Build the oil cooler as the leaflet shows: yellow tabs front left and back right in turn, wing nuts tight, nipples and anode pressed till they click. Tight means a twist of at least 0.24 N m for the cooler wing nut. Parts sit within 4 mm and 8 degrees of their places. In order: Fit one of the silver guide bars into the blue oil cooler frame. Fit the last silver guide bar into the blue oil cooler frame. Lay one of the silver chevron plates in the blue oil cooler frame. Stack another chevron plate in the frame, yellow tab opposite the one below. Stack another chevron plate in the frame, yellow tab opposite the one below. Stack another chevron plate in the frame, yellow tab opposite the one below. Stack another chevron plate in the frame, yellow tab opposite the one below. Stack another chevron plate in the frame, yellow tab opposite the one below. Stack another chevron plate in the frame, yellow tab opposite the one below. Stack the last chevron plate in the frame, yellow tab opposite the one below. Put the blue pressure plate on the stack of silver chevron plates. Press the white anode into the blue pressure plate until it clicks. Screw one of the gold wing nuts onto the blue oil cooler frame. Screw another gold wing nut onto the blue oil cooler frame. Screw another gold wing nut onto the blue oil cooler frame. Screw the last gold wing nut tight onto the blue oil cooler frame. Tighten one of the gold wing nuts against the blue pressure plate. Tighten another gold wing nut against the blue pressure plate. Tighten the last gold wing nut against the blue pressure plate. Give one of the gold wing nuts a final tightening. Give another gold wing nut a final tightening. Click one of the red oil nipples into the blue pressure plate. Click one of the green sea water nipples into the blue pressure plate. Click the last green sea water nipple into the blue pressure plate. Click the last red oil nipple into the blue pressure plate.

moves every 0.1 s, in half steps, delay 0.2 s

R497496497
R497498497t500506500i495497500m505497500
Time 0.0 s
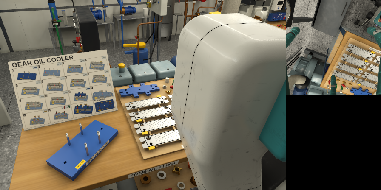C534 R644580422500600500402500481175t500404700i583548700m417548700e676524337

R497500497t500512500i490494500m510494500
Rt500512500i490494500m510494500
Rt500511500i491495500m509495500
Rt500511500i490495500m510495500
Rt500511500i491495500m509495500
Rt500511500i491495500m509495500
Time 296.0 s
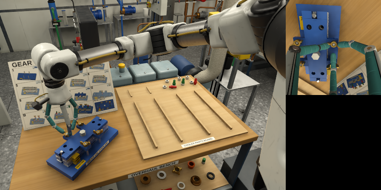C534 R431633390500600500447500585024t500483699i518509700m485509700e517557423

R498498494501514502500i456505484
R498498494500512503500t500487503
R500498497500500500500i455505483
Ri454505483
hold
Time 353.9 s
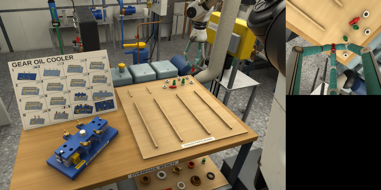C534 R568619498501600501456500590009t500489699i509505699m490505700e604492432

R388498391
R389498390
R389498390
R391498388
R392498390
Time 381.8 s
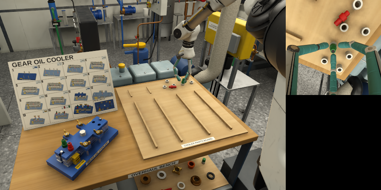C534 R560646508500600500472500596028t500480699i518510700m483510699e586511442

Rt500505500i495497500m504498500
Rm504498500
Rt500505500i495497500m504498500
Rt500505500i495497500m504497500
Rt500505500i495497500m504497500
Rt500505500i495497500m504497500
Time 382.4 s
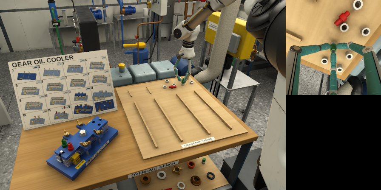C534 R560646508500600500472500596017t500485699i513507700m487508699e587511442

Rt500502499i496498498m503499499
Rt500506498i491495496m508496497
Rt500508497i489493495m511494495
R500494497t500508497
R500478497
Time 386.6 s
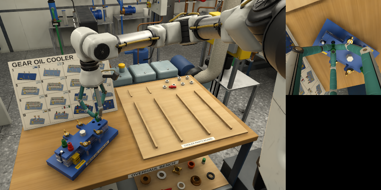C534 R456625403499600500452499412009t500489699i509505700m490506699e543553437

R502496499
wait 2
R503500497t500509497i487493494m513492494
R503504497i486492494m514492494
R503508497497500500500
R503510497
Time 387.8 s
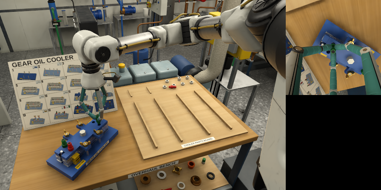C534 R457628404499600498452498412009t500489699i508505699m490506699e544553437

R503508497
R503508497
R503508497
R500506497
R500506497
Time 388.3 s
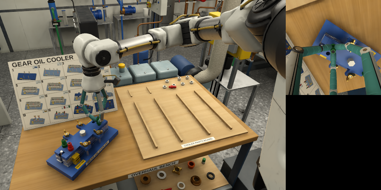C534 R457630404499600498452498412009t500489699i508505699m490506699e544554437

R502504499
R502502499
hold
hold
R502504499
R502508499
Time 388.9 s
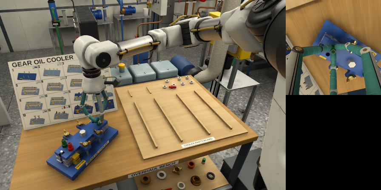C534 R457632404499600498452498412008t500490699i509505699m490506699e544555436

R503514497
R503516497
R502520499500500500500
R502524499
R502528499
R503530497
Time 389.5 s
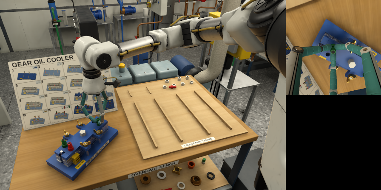C534 R457633403498600498452498412008t500489699i509504699m490506698e544555436

hold
hold
R503518500
R503508500
R502498499
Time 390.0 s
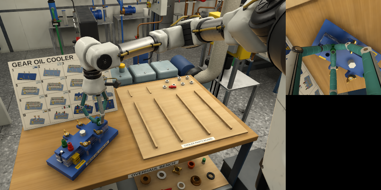C534 R457633403498600499452498412008t500489699i509504698m491505698e544555436

R502490499
R503490497
R503490497
hold
hold
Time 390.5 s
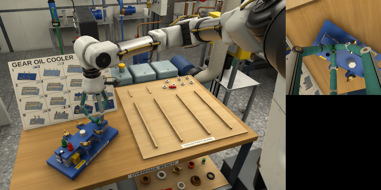C534 R457632404499600498452498412009t500490699i509505699m490506699e544555436

Rt500505498i493496497m507496497
R502490499t500500499i500500499m501500500
Rt500499500i501500500m499500500
R500486497t500498500i501501500m499501500
R502474496t500498501i501501500m498501500
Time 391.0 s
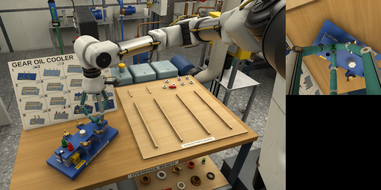C534 R457632404499600498452498412011t500489698i510506700m489507699e544555436

R506462500t500497500i502501500m498501500
R527462524501498502500t500494500i506503500m495503500
R555472553502498506500m496502500
R581484583504496510500t500496500
R597492601503494513500
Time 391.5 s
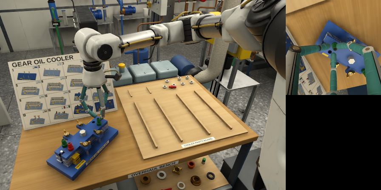C534 R458626405499600499452498412019t500484699i513508700m486508699e545552438

R605496610502492514500m499500500
R605496613503492516500
R605496613503492516500
R606496612503492516500t500500501e591350479
R608496613505490517500e577370469
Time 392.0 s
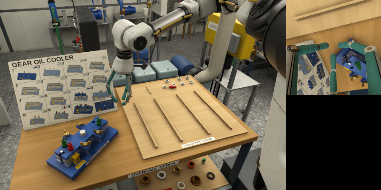C534 R480625430488599501457496410026t500480699i517510700m483510699e572525445

R609498615503490519500e566394466
R607498616504490520500
R606498614503492519500
R606498614503492519500
R606498614503492519500
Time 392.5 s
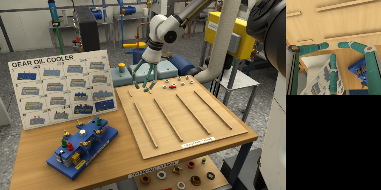C534 R503625456474597502465492407027t500480700i517510700m483510699e589496438

R607498616505492517500
R606500614505492517500
R605512610503492516500
R597526601502490514500
R576550580501492513500
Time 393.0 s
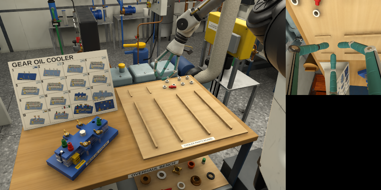C534 R526625483460592503471490405027t500480700i517510700m483510699e602493433

R552566556501494510500
R527566527501496504500
R512554511
R503530500502498499500
R500512497
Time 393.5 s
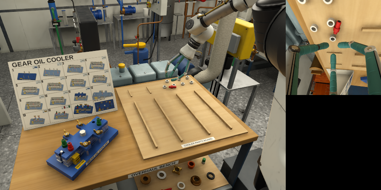C534 R539637498452588500477488404027t500480700i517510700m483510699e609512434

hold
hold
hold
hold
hold
R499496496
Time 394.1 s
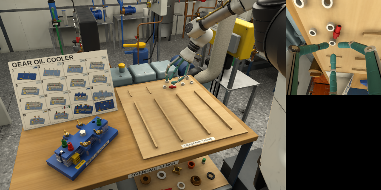C534 R539640498453588501477488403027t500480700i517510700m483510699e608515436

R496496495
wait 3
R500498494
R499502496500502500500
R500506497497504500500
R499510498497506500500
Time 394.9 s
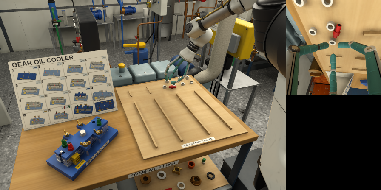C534 R539640498453588501477489403027t500480700i517510700m483510699e608515436

R500510497497508500500
R500510497497508500500
R502510496497506500500
R499510496497506500500
R497510497497506500500
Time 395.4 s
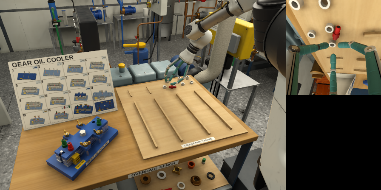C534 R539643498453588501473487405027t500480700i517510700m483510699e606516436

R497510497497506500500
R500510497497506500500
R500510497497506500500
R500510497497508500500
R499510496497506500500
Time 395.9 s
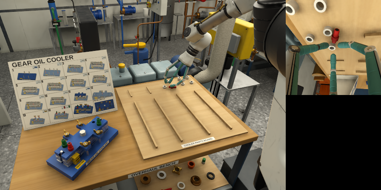C534 R539645499453588501469484406027t500480700i517510700m483510699e605518437

R499510496
R499510496
R499510496
R500510494
hold
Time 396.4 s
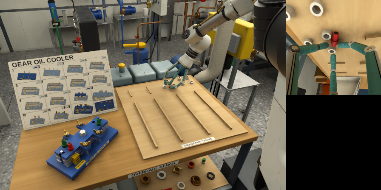C534 R539649499453588501466482408027t500480700i517510700m483510699e603519438

R502500496
hold
hold
Rt500505500i501500500
Rt500508498i494496499
Rt500508498i493495498
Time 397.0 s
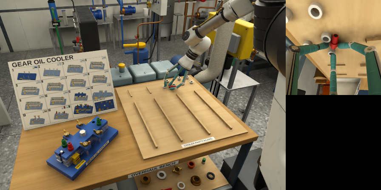C534 R539651499453588501465482408026t500480700i516510699m483510699e602520438

Rt500508498i494496498
hold
Rt500506498i497497498
Rt500504499i496496498
Rt500503499i496495498
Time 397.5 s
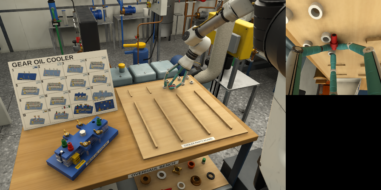C534 R539651499453588501465482408017t500490698i512508698m483510699e602520438

hold
hold
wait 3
R500494494
hold
hold
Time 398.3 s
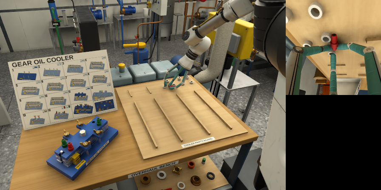C534 R539651499453588501465482408016t500491698i512508698m483510699e602520438

hold
R500478497
R505462496500502500500
R532454491497518500500
R560462487497536500500
R582486484496550501500
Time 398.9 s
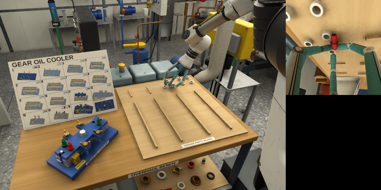C534 R539648499453588501465482408016t500491698i512508698m483510699e604519438

R582510484496552501500
R556530488496540501500e516514494
R529538493497524500500e504532502
R507528496
hold
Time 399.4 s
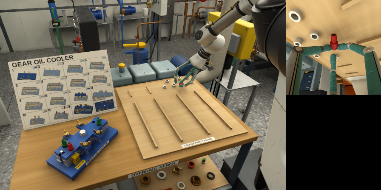C534 R554646497455588513438480424016t500491698i512508698m483510699e612511433

hold
hold
Rt500497499i504502499m496503500
R497496497500502500500i503502499
hold
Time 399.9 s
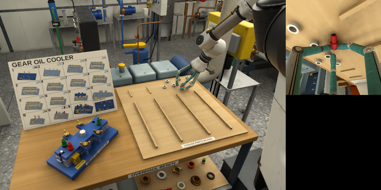C534 R555650497455588515435479427016t500491698i512508698m483510699e612513433

Rt500495500i505503500
Rt500493501i506503501
Rt500492502i505502502
Rt500492502
hold
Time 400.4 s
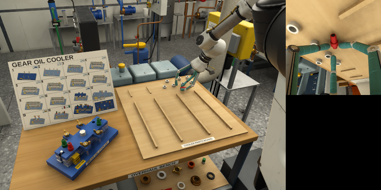C534 R555650497455588515434479428029t500484697i518512698m479512699e612513433

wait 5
R497498497
hold
hold
R499482498t500504500i497497500m504497500
R499464498501498502500t500504499i496497499m505497499
R507440499503492516500t500508498i490494497m510494497
R517428495505486530500t500511497i486492496m513492496
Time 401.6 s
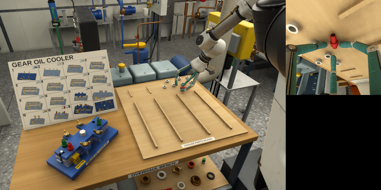C534 R555650497455588515434479428034t500477699i520512699m480512699e612513433

R542440490504484541500t500499501i501501501m499500501
R559466482503482543500i507504503m493504503
R548498482502486533500m492505503e568636432
R526520487502492520500e526606463
R505520493
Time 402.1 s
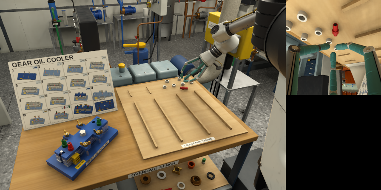C534 R558638497440579513445471422016t500484698i511507697m488506698e633523419

hold
hold
hold
hold
hold
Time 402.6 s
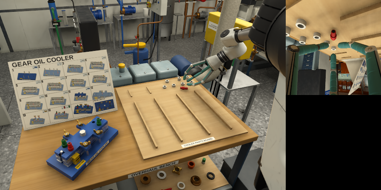C534 R563640495430571511452465419027t500480699i517510699m483510699e637536414

hold
R496496498
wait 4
R499502498
R499506498
R497510497
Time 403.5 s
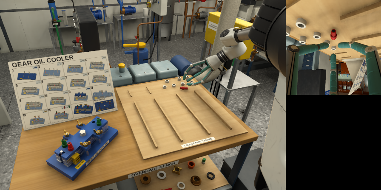C534 R563640495430571511452465419027t500480699i517510699m483510699e637535414

R497512497
R497512497
R497512497
R497510497
R496510498500498500500
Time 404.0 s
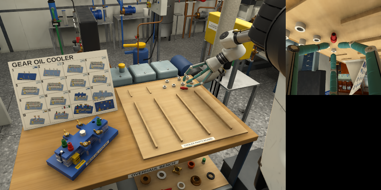C534 R563642495430571511452465419027t500480699i517510699m483510699e636538414

R496510498
R497512497
R499512498
R499510498
R497510497e487526506
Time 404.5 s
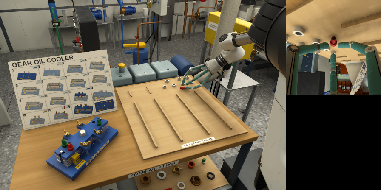C534 R562646495430570510453465419027t500480699i517510699m483510699e635540415

R497510497e489528502
R497510497e489528502
R499512496e487526506
R497510497e487524506
R497506497e488520505
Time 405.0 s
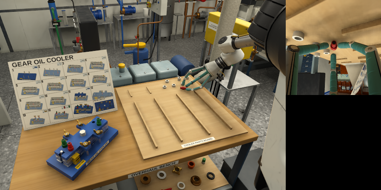C534 R563649495430570510453465419027t500480699i517510699m483510699e635544414

Re490516504
hold
hold
hold
Ri496498500
Rt500502501i493496498
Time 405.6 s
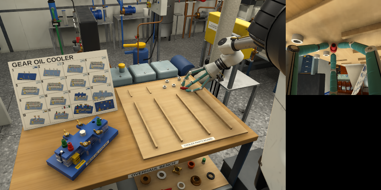C534 R563650495430571510453465419027t500480699i517510699m483510699e634546414

Rt500506499i493496498
Ri493496498
Ri493496497
Ri493495497
Ri496495498
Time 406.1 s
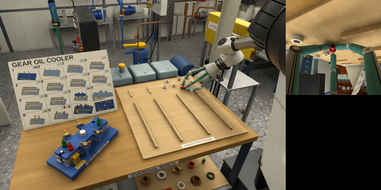C534 R562650495430571510453465419018t500485699i509506698m483510699e634546414

Rt500503499i499496499
Rt500504499i501497500
hold
hold
R499488498
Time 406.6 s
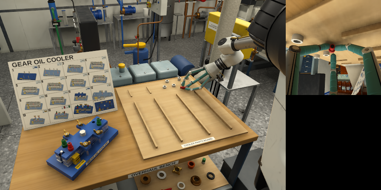C534 R562650495430571510453465419017t500484699i507505697m483510699e634546414

R499478498
R499464496
R497456497499498496500
R492454499497492473500
R483460505495482449500e440386577
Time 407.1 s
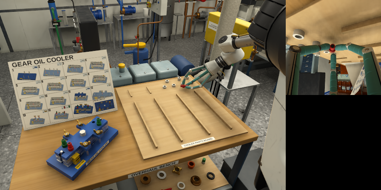C534 R563647495430571510453465419017t500485699i508506697m483510699e635544413

R473468503494478430500
R469478501496476426500
R469484495499476423500
R471488494502474421500
R469494492508474418500
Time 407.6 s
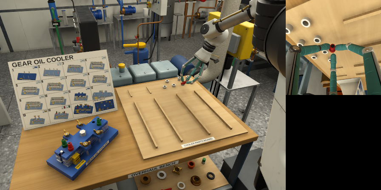C534 R561641496465594500454482413017t500485699i509506697m483510699e623519427

R469500492512472417500
R471506491515472417500
R474512491518474418500
R476518491522474416500
R481522490526472418500
